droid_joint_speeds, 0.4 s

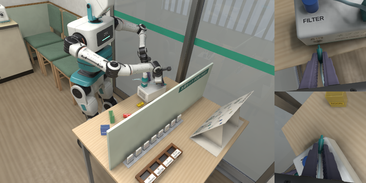R joints 74 4 -86 57 -89 53 30, 574 120 114, 13 53 -84, 34 -82 -47, 12. L joints 58 57 -87 121 -135 60 45, 436 181 56, 37 -19 -91, -46 -89 0, 12. Torso joints 389. Base. Camera 867 -1079 972, -31 73 -62, 90 42 5

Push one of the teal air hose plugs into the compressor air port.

[-0.04, -0.03, 0.00, -0.07, 0.00, -0.02, -0.06, 1.00, 0.00, 0.00, 0.00, -0.01, 0.01, 0.00, -0.01, 1.00, -0.001, 0.000, 0.000, 0.000]
